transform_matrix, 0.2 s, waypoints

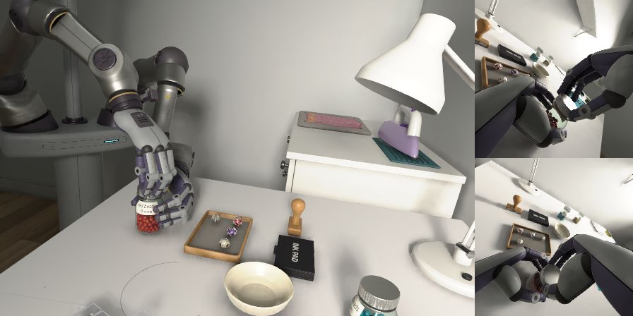R 721 -37 103, -1 -1 -100, 98 18 -1, 41, tips 17 23 137, 25 79 138, 6 82 138, -14 75 134. L 723 -42 54, 30 -93 -20, -95 -31 2, 48, tips 17 -19 137, 25 -83 138, 5 -84 138, -15 -86 134. Camera 1306 -309 374, -73 61 -31, 62 78 9
right matrix: -0.183 0.983 -0.010 0.721 0.983 0.183 -0.006 -0.037 -0.004 -0.011 -1.000 0.103; gripper: 0.041; thumb: 0.017 0.023 0.137; index: 0.025 0.079 0.138; middle: 0.006 0.082 0.138; ring: -0.014 0.075 0.134
left matrix: 0.080 -0.949 0.304 0.723 -0.184 -0.314 -0.932 -0.042 0.980 0.018 -0.200 0.054; gripper: 0.048; thumb: 0.017 -0.019 0.137; index: 0.025 -0.083 0.138; middle: 0.005 -0.084 0.138; ring: -0.015 -0.086 0.134

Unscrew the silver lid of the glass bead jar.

right matrix: -0.400 0.917 -0.005 0.721 0.917 0.400 0.000 -0.037 0.002 -0.005 -1.000 0.102; gripper: 0.026; thumb: 0.017 0.042 0.133; index: 0.024 0.071 0.136; middle: 0.005 0.074 0.136
left matrix: 0.079 -0.950 0.303 0.723 -0.183 -0.313 -0.932 -0.042 0.980 0.018 -0.198 0.053; gripper: 0.033; thumb: 0.017 -0.055 0.127; index: 0.024 -0.062 0.133; middle: 0.005 -0.071 0.135; ring: -0.014 -0.079 0.133
